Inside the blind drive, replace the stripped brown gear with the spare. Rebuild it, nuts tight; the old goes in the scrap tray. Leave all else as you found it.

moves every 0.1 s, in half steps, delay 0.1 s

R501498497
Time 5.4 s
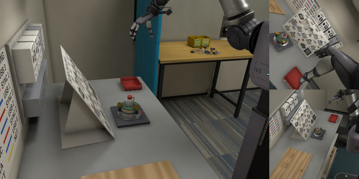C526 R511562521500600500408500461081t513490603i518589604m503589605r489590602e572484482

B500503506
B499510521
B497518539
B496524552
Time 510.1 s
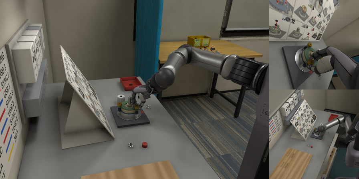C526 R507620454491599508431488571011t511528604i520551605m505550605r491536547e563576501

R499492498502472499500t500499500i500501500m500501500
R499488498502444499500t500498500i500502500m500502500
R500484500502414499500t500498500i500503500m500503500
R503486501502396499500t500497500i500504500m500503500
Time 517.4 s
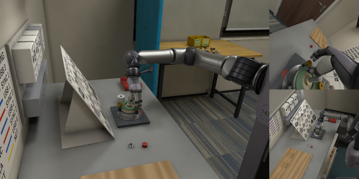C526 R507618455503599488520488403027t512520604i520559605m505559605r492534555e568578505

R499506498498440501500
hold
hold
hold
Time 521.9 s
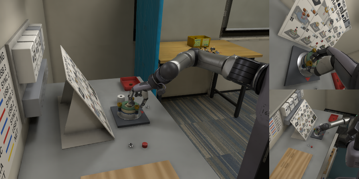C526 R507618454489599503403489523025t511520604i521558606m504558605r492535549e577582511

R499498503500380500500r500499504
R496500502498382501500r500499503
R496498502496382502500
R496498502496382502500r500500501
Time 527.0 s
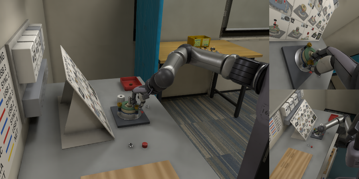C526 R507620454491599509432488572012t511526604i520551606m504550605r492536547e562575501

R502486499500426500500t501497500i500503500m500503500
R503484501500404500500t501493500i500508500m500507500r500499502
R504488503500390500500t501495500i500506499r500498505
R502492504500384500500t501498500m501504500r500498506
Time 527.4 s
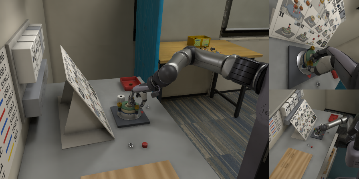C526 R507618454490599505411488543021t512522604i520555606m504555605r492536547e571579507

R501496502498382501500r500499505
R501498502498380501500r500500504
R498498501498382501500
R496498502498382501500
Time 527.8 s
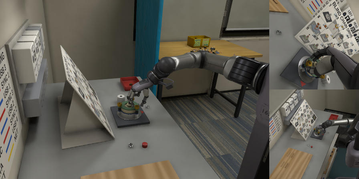C526 R507617454490599498404489475027t512520604i520559605m505559605r492534554e587586514

R496498502496382502500
R496496500496382502500i500499500
R497496499496382502500
R498496496498380501500
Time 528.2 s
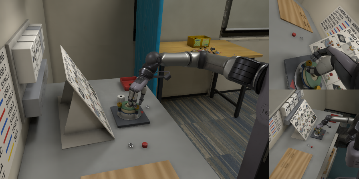C526 R507618455494599491442489419027t512520604i520559605m505559605r492534555e586586513

R498500496498380501500
R498506496498380501500
R498510496498388501500
R498510496499400503500
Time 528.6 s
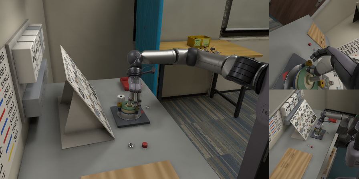C526 R507618455502599488509488401026t512520604i520558605m505559605r492534555e570579507

R499508498501428502500
R501504497500460500500
hold
hold
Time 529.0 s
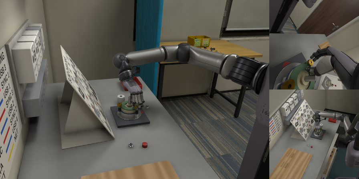C526 R506620454507599489554487417026t513520604i520558605m505559605r492534555e559573497

hold
Rt499505500i500495500m500495500
R500500500501502502500
R502500499501504502500i500495500m500494500
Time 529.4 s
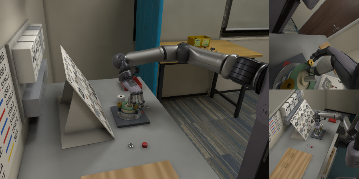C526 R506620454507599489555487417022t513522604i520556605m505556606r492534555e558573497

R502500499t500504500i500495500m500494500
R502500499500504500500t500504500i500495500m500494500
R502500499500506500500t501499500i500495500m500499500
R502500499500524500500t501507498i499497499m500496498
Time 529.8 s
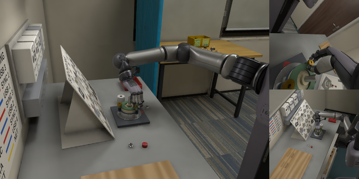C526 R506620454506599489553488416014t512525605i520552606m506551606r492534555e559573498

R503500501500544500500t502515495i498494497m499492496r500500497
R503500501500576500500t503522492i498491496m499489495
R503500501500598500500
R504498498500614500500i498490496r500500498
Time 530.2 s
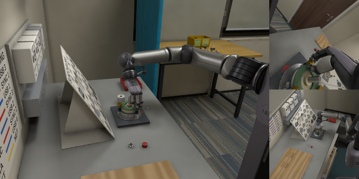C526 R507620455503599489526488404011t512527604i520551605m505550605r492534553e564576503

R504498498498618501500m500490495r500500498
R504498498498620501500r500500498
R504498498498620501500r500500498
R503498496498618501500
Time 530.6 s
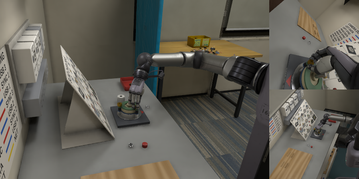C526 R507620455495599490457489410011t512527604i520551605m505550605r492534551e581585512

R503498496498616501500r500501498
R502498495498616501500
R502498495498618501500
R502498495498620501500r500501498
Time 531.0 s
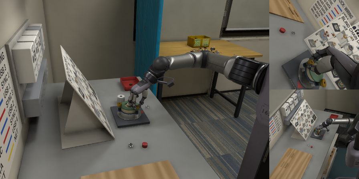C526 R507620455490599496410489458011t512528604i520551605m505550605r492535548e590585515

R500498496498620501500
R497498495501622502500
R497498495503620501500
R498498496503608501500
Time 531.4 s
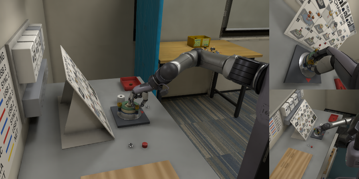C526 R507620454489599502405489527011t511528604i520551605m505551605r492536547e579582511

R498496496503590501500
R499496498503558501500
hold
R500498500502510499500
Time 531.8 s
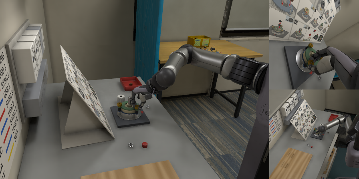C526 R507620454490599508428488568010t510528604i520550605m505551605r492536547e564576502

hold
Rt507519493m499489495
Rt505516495i499492498m499491496
Rt502506498i500497499m500497498
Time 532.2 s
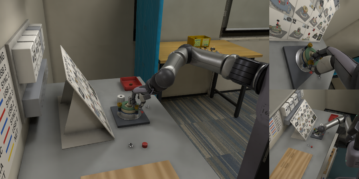C526 R507620454491599508430488570010t511527604i520550605m505550605r492536547e563575501

R499496498502496499500t499500500i500501500m501501500
R500494500500474500500t499498500i499502500m501502500
R502488499500448500500t500498500i499504500m500503500
R503486501500418500500t501497500i500504500m500504500
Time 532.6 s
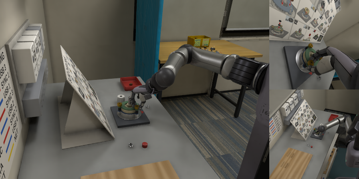C526 R507620454491599508424488564016t509524604i520552605m505553606r492536547e563576502

R503484501500398500500t502496500i500505500m500507500r500499503
R503488501500386500500t502496500i500504500m500505500r500499504
R503494501500382500500r500499504
R501496502499382503500t501499500i500502500r500499505
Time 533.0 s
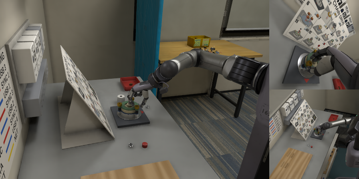C526 R507618454489599501401489511025t511520604i520557605m505559605r492535550e578582511

R499498503499382503500t501500500r500499504
R499498503498382501500r500499504
R496498502498382501500
R496498500497380499500
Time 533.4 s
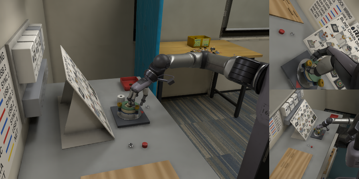C526 R507618455491599494418489444027t512520604i520559605m505559605r492534555e589586514

R496496497496380502500
R496496497496380502500
R498496496498380501500
R498500496498380501500
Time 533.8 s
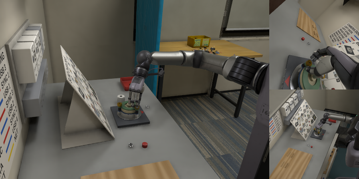C526 R507618455497599489474488404026t512520604i520559605m505559605r492533555e581584512

R498506496498382501500
R498510496498392501500
R499512498500406500500
R501508497500438500500
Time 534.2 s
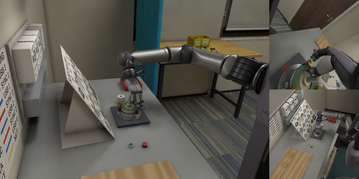C526 R506619455505599488540487409026t512520604i520559605m505559605r492533555e564576502

R501504497500468500500
hold
hold
hold
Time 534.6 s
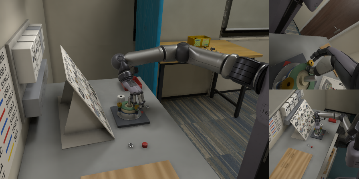C526 R507620454508599490558487420026t514521604i520559605m505559605r492533555e557572496

R499500498
Rt498499501
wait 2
Rt498498500
Rt499506500i500496501m500495500
Rt500507500
R500502500500502500500i500496500m500495500
R502500499501504502500t500507500i500493500m500495500
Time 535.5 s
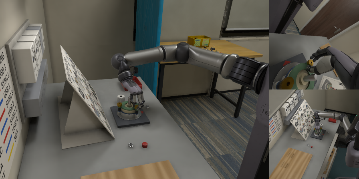C526 R506620454508599490558487420020t512524605i520556606m505556605r492533555e557572496

Rt500501500m500495500
R502498499500504500500t500500499i500498500m500495500
R502500499500512500500t500505498i500497499m500498499
R500500500500530500500t501514496i499493498m500496498r500501499
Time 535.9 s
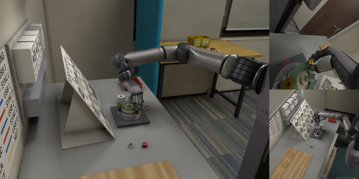C526 R506620454507599490557488419012t512527605i520552606m505551606r492533555e558573497

R503500501500554500500t502519494i498490497m500494496r500500497
R503500501500582500500i498490496m499493496
R504500500500604500500r500500498
R504500498500616500500t506518494i498490496m499491496r500500498
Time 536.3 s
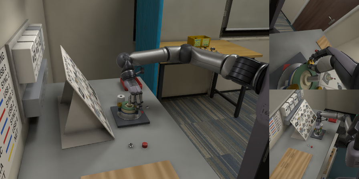C526 R506620455504599489533488406010t509529604i520551606m506552605r492534553e564576503

R504500498498620501500t508520492i498489496m500490495r500500498
R503498496498622501500t510521492i497488496m500490496r500500498
R504498496498620501500t511521492r500500498
R504498496498618501500i497487495r500500498
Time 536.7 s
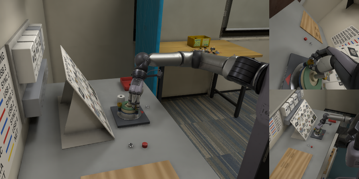C526 R507620455496599490464489407008t507531604i521551605m505550604r492534551e581585512

R504498494498616501500t512521492r500501498
R504498494498616501500
R501498493498616501500
R501498493501618502500t513522491i496487495r500501499
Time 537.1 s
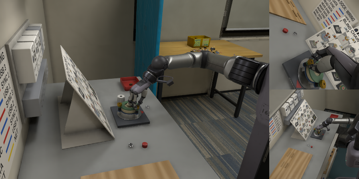C526 R507620455490599495413489452007t507530604i522551605m505550605r492535548e590585515

R498498492501620502500
R496498493501622502500
R497498495501620502500t516522491i496486495r500501499
R497496495503606501500
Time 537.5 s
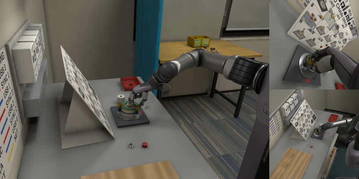C526 R507620455489599502403489519007t505531603i521550605m505550605r492536548e579582511

R498496496503586501500
R498496496503554501500
hold
Rt509520492i498489496
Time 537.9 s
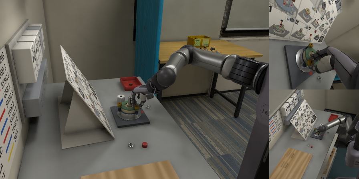C526 R507620455491599507426488566005t505531603i520550606m505548604r492536547e565576503

Rt509521492i498488496m500495498
hold
Rt510518493
R496498493t509509497i498494497m500500499r500499502
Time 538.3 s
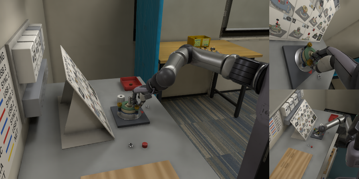C526 R507620455490599508429488569001t504535602i521551606m505546603r492536547e564576502

R496498493502498499500t509493501i499503499m501509501r500499504
Rt509484502i500509500m501514502r500498508
R496498493502500499500t510483502i500510500m501514502
R497498495501500497500t509486501
R500498500t502494500i500503500
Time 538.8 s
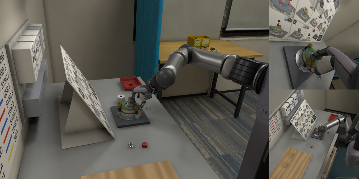C526 R507620454490599508428487568024t511522604i520558606m505558605r492534554e563576502

R499488503t499500500
R498474501i500499500
R500454500m500503500
R501442502502494499500
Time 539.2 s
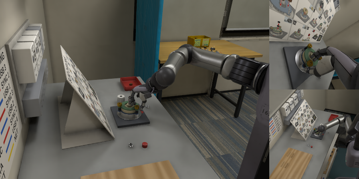C526 R507618454491599508428488569031t513517604i520561606m505560605r492534555e563575502

R506440508502470499500
R512448519504444500500m500499500
R519466533504420500500
R523480545506408499500e624560563
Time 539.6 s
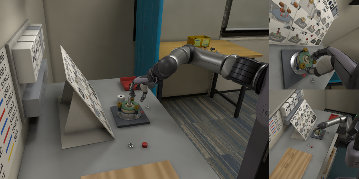C526 R507609455490599507419488557031t513518605i520560606m505562605r492534555e567577505

R526492552504404500500
R528496555506402499500
R528498555506402499500
R525498554506400499500
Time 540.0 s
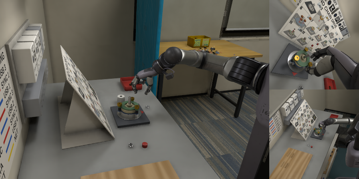C526 R511606464488599504401488505030t513518605i520560606m505561605r492534555e589587514

R524502553505400497500
R524504551505400497500e530522498
R521510545506400495500e503516496
R517516538506400495500e480506497
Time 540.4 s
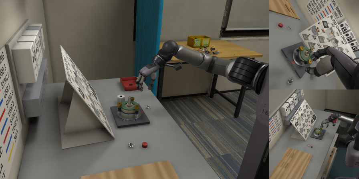C526 R516607473489599500415490449030t513518605i520560606m505561605r492534555e602593516

R515526533506400495500e464498496
R514538529506400495500
R511552521507402492500
R507562514509404491500
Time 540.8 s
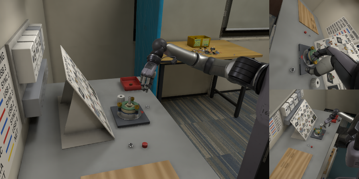C526 R519611480493600498458495409030t513518605i520560606m505561605r492534555e598594515

R503564505507414492500
R500558500505426493500
R499546498504446496500
R499532498505462497500
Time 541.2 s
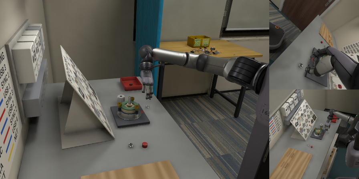C526 R520622482499600499509499400030t513518605i520560606m505561605r492534555e588589513

R502516499504480498500
R502506499
R502500499500498500500
hold
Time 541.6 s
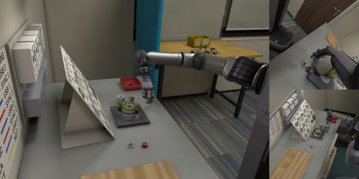C526 R520626482500600501526501403030t513518605i520560606m505561605r492534555e583587512

hold
R501514497
R503528496
R503538496
R503536496
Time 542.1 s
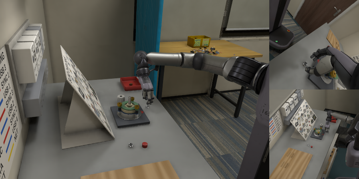C526 R520628482500600500526500403030t513518605i520560606m505561605r492534555e584587512

R501530497
R501524497
R502516499
hold
